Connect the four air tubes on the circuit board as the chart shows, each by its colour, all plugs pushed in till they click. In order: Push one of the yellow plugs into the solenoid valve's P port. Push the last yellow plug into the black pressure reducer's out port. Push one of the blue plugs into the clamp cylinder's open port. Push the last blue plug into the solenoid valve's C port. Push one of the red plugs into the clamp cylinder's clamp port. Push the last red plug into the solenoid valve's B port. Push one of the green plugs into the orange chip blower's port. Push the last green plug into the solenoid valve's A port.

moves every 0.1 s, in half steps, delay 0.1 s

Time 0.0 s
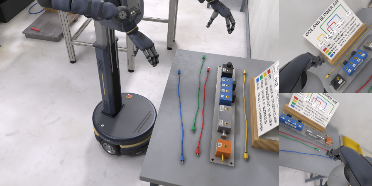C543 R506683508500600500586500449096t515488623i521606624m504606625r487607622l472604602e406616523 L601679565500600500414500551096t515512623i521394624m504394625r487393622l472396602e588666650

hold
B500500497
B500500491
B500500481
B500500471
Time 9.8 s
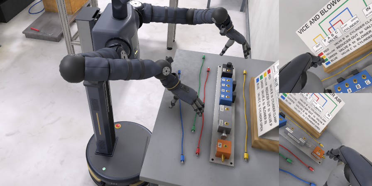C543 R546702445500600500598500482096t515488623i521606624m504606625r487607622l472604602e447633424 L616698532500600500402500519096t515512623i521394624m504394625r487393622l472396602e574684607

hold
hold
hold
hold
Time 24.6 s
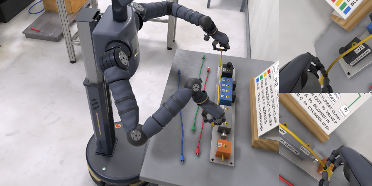C543 R582737456505599486596491472003t518534606i518559608m506545562r490544555l477542550e495729432 L621736600511599510403509524002t519465605i518441607m506455563r490457556l478458551e542696665

R510504546529508477500t500506497r500500501 L505502526464492494500t498495498i501507496
R510504546527510477500 L505502524464490494500
R510506548527512479500 L505502524466488494500
R513506551527512479500 L505504524466488494500m500501501l501501501
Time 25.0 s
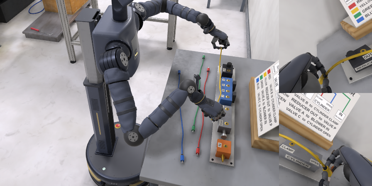C543 R585738467521597506591482462003t518534606i518559608m506545562r490544556l478542550e492736438 L622737604516598484402518513003t517466606i518441607m506454562r490457555l478457550e533695672

R513504553527512479500 L505504524466486496500
R513504553529514479500 L505502524466486496500
R513504555529514481500e490536549 L505502520466486496500
R513504557527516483500 L503504520466484498500
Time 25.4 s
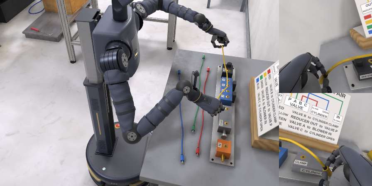C543 R588739478536591521584478451003t518534606i518559608m506545562r490544556l478542550e490743446 L624737608521591465402522499003t517466606i518441607m506455563r490457555l478458551e528694675

R515504557527516483500 L505502518466484498500
R517504559529516483500 L507502518466482498500
R519504559529518485500 L505502512468482500500
R521504561529518487500 L504502508468482502500
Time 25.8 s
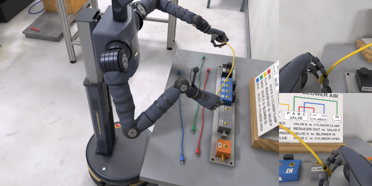C543 R593739492552578535573481435003t518534606i518559608m506545562r490544556l478542550e489753464 L625737611528578444404520479003t517466606i518441607m506455563r490457555l478458551e522693678

R525502567529518487500e510520574 L504502498468482504500
R528502577529520489500e521508551 L501504486468482504500
R530502587526520491500e540496536 L499502472472480503500
R535502594522522493500e554490535 L498502462476478505500e505538488
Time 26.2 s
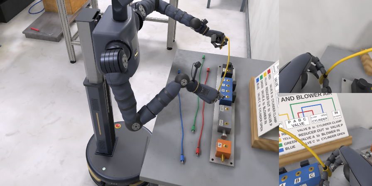C543 R599739507562566542563489423003t518534606i518559608m506545562r490544556l478542550e491755474 L626737609534566433407512464003t517466606i518441607m506455563r490457555l478458551e521696677

R537502598516524495500e572482545 L498500456484476505500
R539500600508526500500e587470552 L496500452494474502500
R539498598502526502500t501507497i502491495m500500501e589462562 L493500448498472502500
R537498592500526504500t501509496i502489494e585456568 L493500442500474504500t501493497
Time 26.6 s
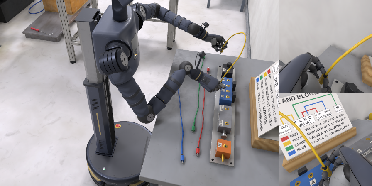C543 R609739530572561534545495411003t518534606i518559608m506545562r490544556l478542550e511749487 L625737598547560435417505445003t517466606i518441607m506455563r490457555l478458551e524709671

R526498573500520504500t501507497i502492495e569458553 L493498446502480502500i502509495
R516498549500512502500i502491495e549464530 L494498458502488502500t501491496
R509498524t500508496i502490494e529478513 L495498474500494502500t501494497i501507496
R502498508500502500500t500506498i501493496m500500499e510492504 Li501507496
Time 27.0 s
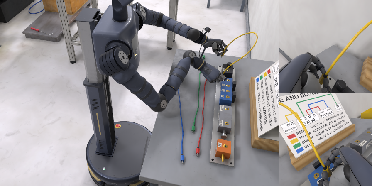C543 R614739542574562526536496407003t518534606i519558608m506545563r490544556l478542550e522742495 L624737589552562441423504436003t517466606i518441607m506455563r490457555l478458551e529718664

hold
L500500500
R500500498
hold
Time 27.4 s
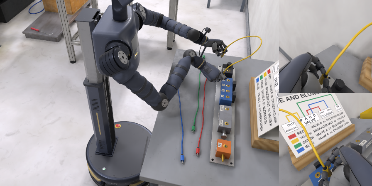C543 R614739542575562525535496407003t518534606i518558608m506545562r490544556l478542550e522742495 L624737589552562441423504436003t517466606i518441607m506455563r490457555l478458551e529718664

hold
hold
hold
hold
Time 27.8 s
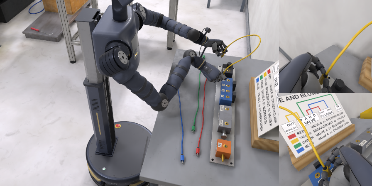C543 R614739542575562525535496407003t518534606i518558607m506545562r490544556l478542550e522742495 L624737589552562441423504436003t517466606i518441607m506455563r490457555l478458551e529718664

hold
hold
R506498502e508494498
R514498505502500498500e516486495
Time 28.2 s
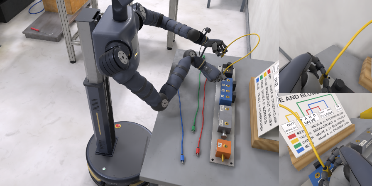C543 R614739542575562525535496407003t518534606i518558607m506545562r490544556l478542550e523741495 L624737589552562441423504436003t517466606i518441607m506455563r490457555l478458551e529718664

R528498509504500492500e524480493
R541496510503500488500e530474493
R545500512504500490500e534468496
R541502512t500508496i502492495m500500501e534466498
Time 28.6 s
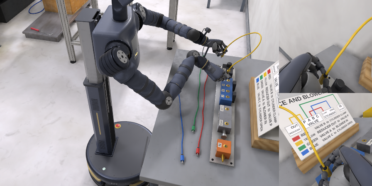C543 R622739544579556527535496406003t518534606i518558607m506545562r490544556l478542550e529736494 L624737589552562441423504436003t517466606i518441607m506455563r490457555l478458551e529718664

R524508507t500510495i502490494e524476497
R508514502t500511494i502489493e512488493
R500514500t501510495e506494492
Rt500506497i501493496m500500499e506492492
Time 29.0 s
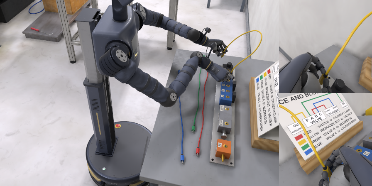C543 R626741545579555527535496406003t518534606i518558607m506545563r490544556l478542550e533732493 L624737589552562441423504436003t517466606i518441607m506455563r490457555l478458551e529718664

R500502500
hold
hold
hold
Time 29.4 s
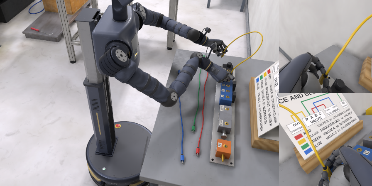C543 R626741545579555527535496406003t518534606i518559607m506545562r490544556l478542550e533731492 L624737589552562441423504436003t517466606i518441607m506455563r490457555l478458551e529718664

hold
R498500500498500498500e504496496
R498500500498500496500e508492492
R500502500e510490492
R500504498e510490494
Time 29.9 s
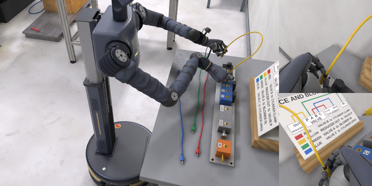C543 R625741545580554527535494406003t518534606i518559607m506545562r490544556l478542550e534730491 L624737589552562441423504436003t517466606i518441607m506455563r490457555l478458551e529718664

R500506498e508490494
R500508500498500502500e508490494
R496508500496500510500e514482495
R494508498495500516500e518476493
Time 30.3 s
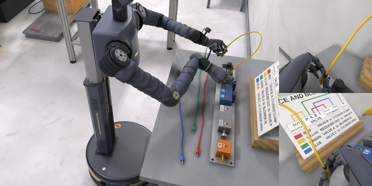C543 R625743545579555526535494406003t518534606i518559607m506545562r490544556l478542550e536727490 L624737589552562441423504436003t517466606i518441607m506455563r490457555l478458551e529718664

R494506498495500512500e512482495
Rt500507497i502491495m500500501
Rt499509496i502490494
Rt499511495i502488493
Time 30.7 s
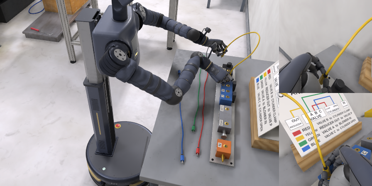C543 R625744545575561524535494407003t519534606i518559607m506545562r490544556l478542550e538725489 L624737589552562441423504436003t517466606i518441607m506455563r490457555l478458551e529718664

Rt500513494i503487492
Rt499515493i503485491
Rt500516491i504484489
hold
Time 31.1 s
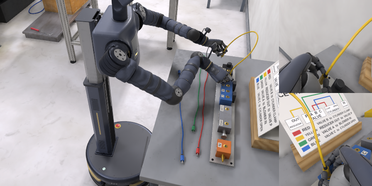C543 R625744545575561524535494407003t519534606i518559607m506545563r490544556l478542550e538725489 L624737589552562441423504436003t517466606i518441607m506455563r490457555l478458551e529718664

hold
hold
hold
hold
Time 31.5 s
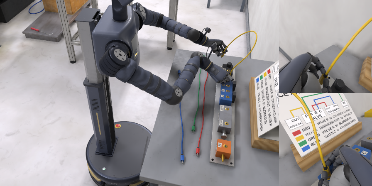C543 R625744545575561524535494407003t519534606i518559607m506545563r490544556l478542550e538725489 L624737589552562441423504436003t517466606i518441607m506455563r490457555l478458551e529718664

R498506500
R498508500e504494496
R498512500500500502500e508490494
R500514500500500504500e508490498
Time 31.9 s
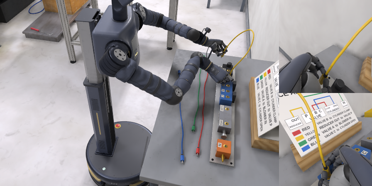C543 R625744545575561524535494407003t520534606i518559607m506545563r490544556l478542550e539723488 L624737589552562441423504436003t517466606i518441607m506455563r490457555l478458551e529718664

R498518500498500510500e508488500
R496520502495500514500e508486504
R496524502495500518500e508486508
R498526502495498518500e508488508
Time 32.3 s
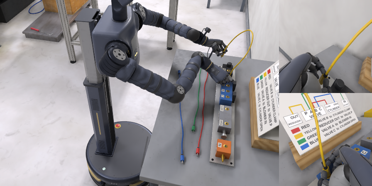C543 R624746544571566523535494407003t522534605i518559607m506545563r490544556l478542550e541720489 L624737589552562441423504436003t517466606i518441607m506455563r490457555l478458551e529718664

R498528502495498516500e508488506
R498528502497500512500t496515492e506490506
R498526502498500508500e504492504
R498528500t497516492i503484491e502496502
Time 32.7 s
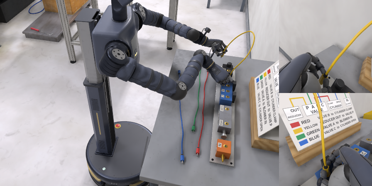C543 R624747544565573521536494407003t523535605i518559606m506545563r490544556l478542550e543717489 L624737589552562441423504436003t517466606i518441607m506455563r490457555l478458551e529718664

R496524500e502498500
R496520500e504494498
R498510500e506490498
R498502500e506488498
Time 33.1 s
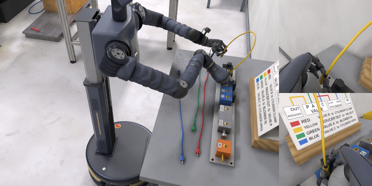C543 R624748545565573521536494407002t523535605i520559606m506545563r490544556l478542550e545714489 L624737589552562441423504436003t517466606i518441607m506455563r490457555l478458551e529718664

R500498500500500502500e504492498
R500496500e502496500
Re502498500
Rt497512494i501487493m500500499
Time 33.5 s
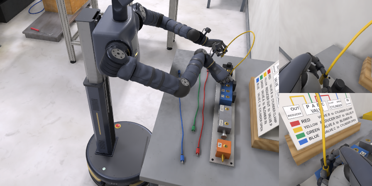C543 R624747545563575520536495407002t522535605i519559608m506545563r490544556l478542550e546712489 L624737589552562441423504436003t517466606i518441607m506455563r490457555l478458551e529718664

Rt497507496i501491495r500500499
hold
R496498498t498504498i501494497
R488492495t499502499i500498499r500500501
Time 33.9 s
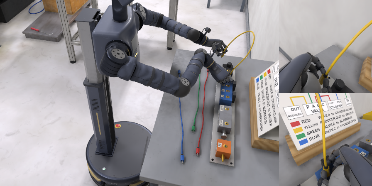C543 R624747545564574521536495407003t521535606i519559608m506545562r490543555l478542550e546712488 L624737589552562441423504436003t517466606i518441607m506455563r490457555l478458551e529718664

R476482491t500499500i499501500
R457472482494496504500t501499500i500502500
R443466471486490509500t501497500i500503500
R440474459481486513500t499492502i499509500m500499505r500499502l500498503e499482442
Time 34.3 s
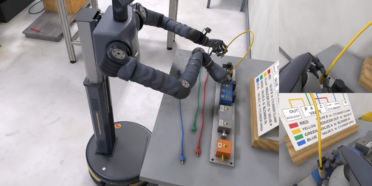C543 R619744543562575520538494408004t521534606i518560608m506545562r490543556l478542550e546712484 L624737589552562441423504436003t517466606i518441607m506455563r490457555l478458551e529718664

R444484451477482517500t497492502m500499506r500498506e499476438
R447488445473482519500t496495501m500501507r500499504l501498506 L500502498500498500500
R447490441473482519500t497498499m500500506r500497504l500499503 L500500498500496498500
R449490438473480519500m500500505r500498504l501498503 L498500494500492498500
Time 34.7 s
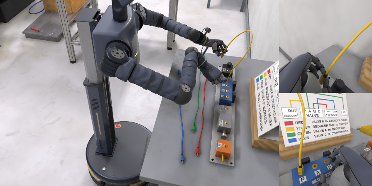C543 R605739531550586513551483416016t518526608i517569608m506545569r490542561l479540555e544707468 L624737589553562441424504436003t517466606i518441607m506455563r490457555l478458551e529719663

R451494434473480519500m500499504r500499504l501499503e487470437 L496500490498488496500
R457496432475482517500m500499503 L495500486498484496500
R463498430475482517500r500500502 L495498482498482496500
R465502430473482519500l500500501 L495498476496482494500
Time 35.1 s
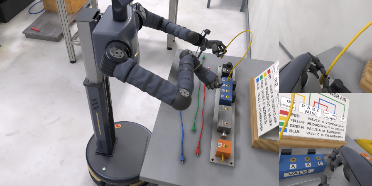C543 R594739516537593502565475428016t517525606i517569608m506544574r490540565l479539558e540701454 L624737587560559446430505428003t517466606i518441607m506455563r490457555l478458551e531725658

R466502428473482519500l500500501e473470437 L495500474496482494500
R470502427475482517500e471464439 L495502472498482494500
R472502427475482517500 L496500468498482496500
R472504425475482519500 L498500466498482496500
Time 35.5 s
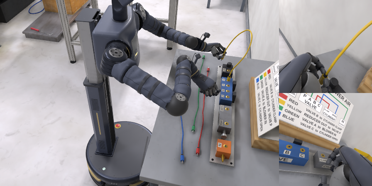C543 R587739502526596489576473442016t517525606i517569608m506543574r490540566l479539559e535696444 L623737582568556452439505421003t517466606i518441607m506455563r490457555l478458551e532731651

R474506425475482519500 L498500466498482494500
R476506425475480517500e458468450 L498502464496482494500e517524443
R476506425475480517500 L500500464496482496500
R476506425475482517500 L506500466498488498500
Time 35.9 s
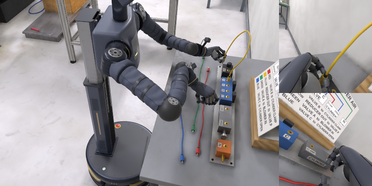C543 R580740483515595472589475461016t517525606i517569608m506543574r490540566l479539559e524688430 L623737574576552461452505412003t517466606i518441607m506455563r490457555l478458551e537738635

R478508425473482517500 L510500467500494498500
R478510425473482517500 L519500473
R478512427475482517500e450474464 L525500483
R478512427475482517500 L527502489
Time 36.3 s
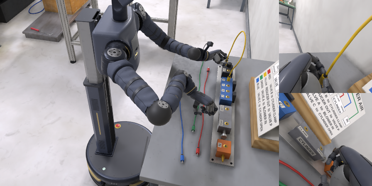C543 R575742468508590457595480476016t517525606i517569608m506543574r490540566l479539559e515685423 L625737568579551465456505410003t517466606i518441607m506455563r490457555l478458551e539739629

R478514425475482517500 L524504491
R478516425475482519500 L516508493
R480516425475482517500 L508514496
R480520423477484515500 L504514498
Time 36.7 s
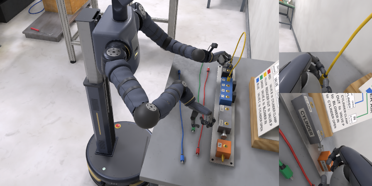C543 R570745449503579439600492494016t517525606i517569608m506543574r490540566l479539559e501681415 L631738566579551465456505410003t517466606i518441607m506455563r490457555l478458551e541739625

R478522425481486513500 L500512500
R483518441 L500508502e502498504
R488512463496498502500
R495506482
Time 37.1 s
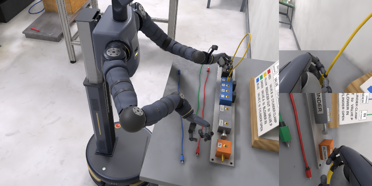C543 R566749436502573431600500503016t517525606i517569608m506543574r490540566l479539559e491681412 L631741566579551464456505410003t517466606i518441607m506455563r490457555l478458551e541739626

hold
hold
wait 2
L498502500
L500504500
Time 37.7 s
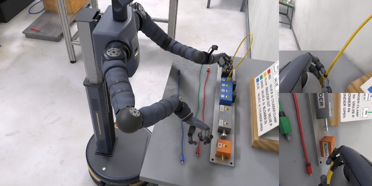C543 R566749434502572431600500503016t517525606i517569608m506543574r490540566l479539559e490682412 L631741566579551464456505410003t517466606i518441607m506455563r490457555l478458551e541739626

L500504500
L500506500
L498508500
L498510500502500502500
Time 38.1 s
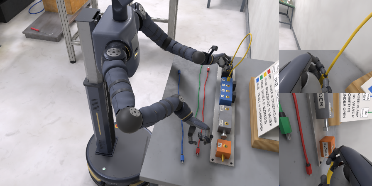C543 R566749434502572431600500503016t517525606i517569608m506543574r490540566l479539559e490682412 L631742566579551465456505410003t517466606i518441607m506455563r490457555l478458551e541739626

L498508500504500504500
L498506500504500502500
Lt500492497i502509495
Lt500490496i502511494
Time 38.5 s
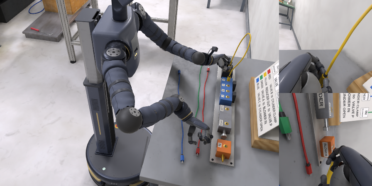C543 R566749434502572431600500503016t517525606i517569608m506543574r490540566l479539559e490682412 L631743566578552466456506410003t518466606i518441607m506455563r490457555l478458551e541739626

Lt501488494i503512492
Lt501486493i503514491
Lt501485492i502515490
L500500502t500484492
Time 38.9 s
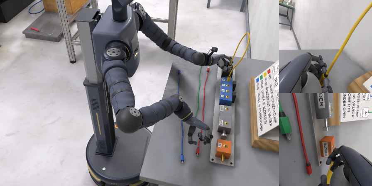C543 R566749434502572431600500503016t517525606i517569608m506543574r490540566l479539559e490682412 L630743566578552465456506410002t519466606i523443607m506455563r490457555l478458551e540740626

Lt501484492i502515490
hold
hold
hold
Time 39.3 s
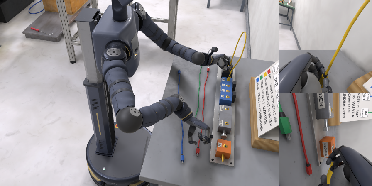C543 R566749434502572431600500503016t517525606i517569608m506543574r490540566l479539559e490682412 L631743566578552466456507410003t518466606i518442607m506455563r490457555l478458551e541740626

hold
L498506498
L498510498500500502500
L498514498504500504500
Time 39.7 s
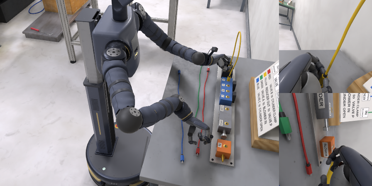C543 R566749434502572431600500503016t517525606i517569608m506543574r490540566l479539559e490682412 L631743566578552466456507410003t518466606i518442607m506455563r490457555l478458551e540740626

L498516498508498506500
L498518498517498511500
L498522498525498515500
L500524498529496519500
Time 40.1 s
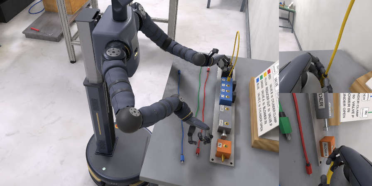C543 R565749434502572431600500503016t517525606i517569608m506543574r490540566l479539559e490681412 L630745567576558472457513411002t520466606i518442607m506455563r490457555l478458551e542739623

R502500500 L500528498529496519500e521488481
L498530500527498519500
L498530502523498515500
L498532502515498511500t498485491i503515491
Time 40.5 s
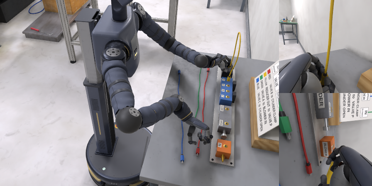C543 R565749433502572431600500503016t517525606i517569608m506543574r490540566l479539559e490681412 L630747567570570486457526414002t522465605i518441606m506455563r490457555l478458551e547736619

L498532502
L500528502
L500520502
L500512502
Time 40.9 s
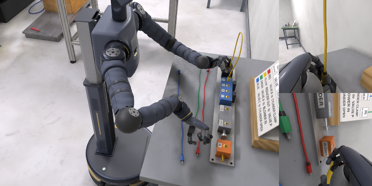C543 R565749433502572431600500503016t517525606i517569608m506543574r490540566l479539559e490681412 L630747567568572489457528414001t524464604i519440606m506455563r490457555l478458551e547736619

L500502502
L500498502
L500496502
L500496502
